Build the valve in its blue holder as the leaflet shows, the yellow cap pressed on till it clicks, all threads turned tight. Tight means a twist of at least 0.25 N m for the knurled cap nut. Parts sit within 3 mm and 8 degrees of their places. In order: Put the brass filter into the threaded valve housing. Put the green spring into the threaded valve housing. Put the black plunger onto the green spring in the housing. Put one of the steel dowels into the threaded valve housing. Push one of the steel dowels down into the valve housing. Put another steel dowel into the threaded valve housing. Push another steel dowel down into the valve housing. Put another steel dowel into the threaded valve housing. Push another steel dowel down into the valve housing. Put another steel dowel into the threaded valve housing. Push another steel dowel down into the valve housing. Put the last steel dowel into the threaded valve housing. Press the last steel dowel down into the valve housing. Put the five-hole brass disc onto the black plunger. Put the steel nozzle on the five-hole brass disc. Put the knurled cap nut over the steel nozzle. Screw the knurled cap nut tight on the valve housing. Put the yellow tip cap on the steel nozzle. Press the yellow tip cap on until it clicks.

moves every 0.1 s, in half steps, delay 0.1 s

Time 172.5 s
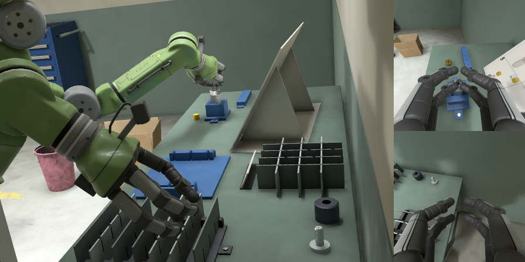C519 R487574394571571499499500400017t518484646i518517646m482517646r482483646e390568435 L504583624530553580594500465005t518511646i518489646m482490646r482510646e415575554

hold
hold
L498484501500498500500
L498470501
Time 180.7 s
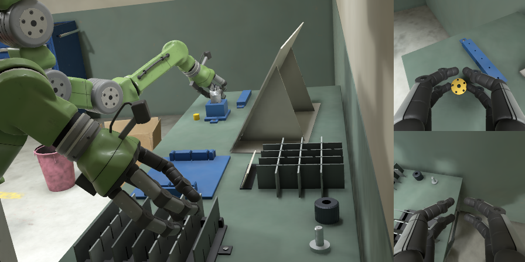C519 R488573394571571499498500400017t518484646i518517646m482517646r482483646e390568435 L507605666550571549571499429006t518513643i518491642m482478646r482521646e423575580

L505434447
L510436430
L511438423
L510442421
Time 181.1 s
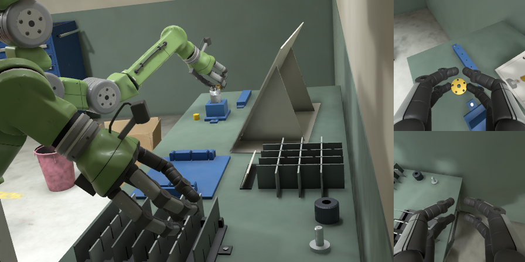C519 R487574394571571499498500400017t518484646i518517646m482517646r482483646e390568435 L508591653550570551571500430006t518513643i518491642m482478646r482521646e423574575

L510446425
L508452433499498503500
L506466448
L503482464
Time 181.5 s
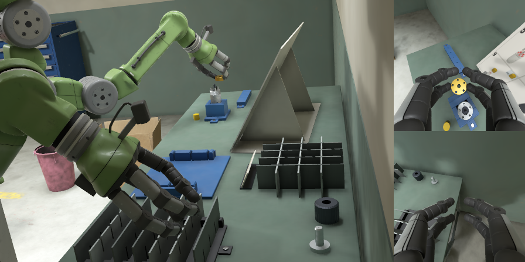C519 R487573394571571499498500400017t518484646i518517646m482517646r482483646e390568435 L510580638549571551572500431006t518513643i518491642m482478646r482521646e423572568

L501492480
hold
hold
hold
hold
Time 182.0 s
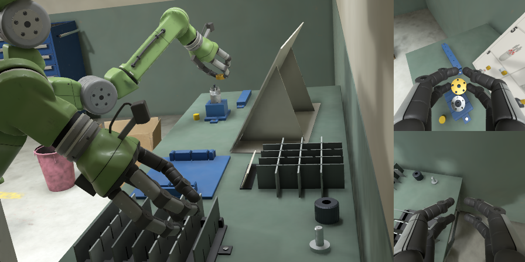C519 R487574394571571499498500400017t518484646i518517646m482517646r482483646e390568435 L511579634549571551572500431006t518513643i518491642m482478646r482521646e423571566

hold
hold
L484498485
L470498471
L469502469502502499500
